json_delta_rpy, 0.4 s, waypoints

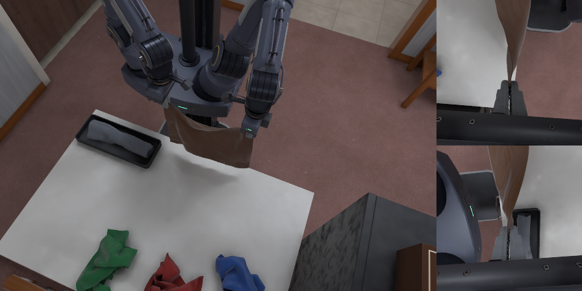R 298 68 1117, 0 1 -100, 100 -1 0, 2. L 298 354 1118, 1 0 -100, -100 0 -1, 2. Base. Camera 799 403 1940, -45 -13 -88, -36 93 5

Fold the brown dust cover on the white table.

{"right": {"position": {"x": 2.6, "y": -3.3, "z": -21.4}, "grip": 0.00}, "left": {"position": {"x": 2.6, "y": 3.7, "z": -21.6}, "grip": 0.00}, "base": {"forward": 0.1, "left": 0.1, "turn_left": 0.0}}
